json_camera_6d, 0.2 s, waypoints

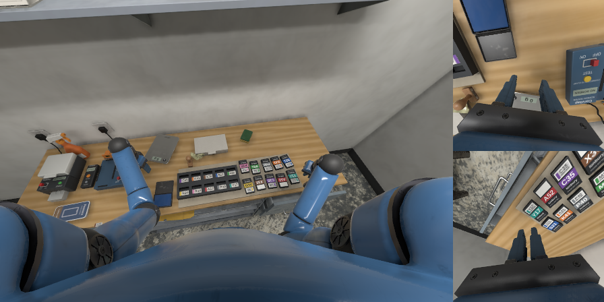R 400 113 742, 15 30 94, -86 -43 27, 13. L -453 99 827, 0 54 84, -98 -17 11, 47. Base. Camera 869, 0 -54 -84
{"right": {"position": [0.400, 0.113, 0.742], "rotation": [-0.490, 0.851, -0.192, -0.859, -0.432, 0.274], "gripper": 0.013}, "left": {"position": [-0.453, 0.099, 0.827], "rotation": [-0.203, 0.825, -0.527, -0.979, -0.172, 0.108], "gripper": 0.047}, "base": [0.000, 0.000, 0.000]}

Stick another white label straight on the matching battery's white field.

{"right": {"position": [0.400, 0.114, 0.742], "rotation": [-0.489, 0.851, -0.191, -0.859, -0.432, 0.274], "gripper": 0.013}, "left": {"position": [-0.453, 0.100, 0.827], "rotation": [-0.204, 0.825, -0.527, -0.979, -0.172, 0.108], "gripper": 0.047}, "base": [-0.007, 0.048, 0.047]}
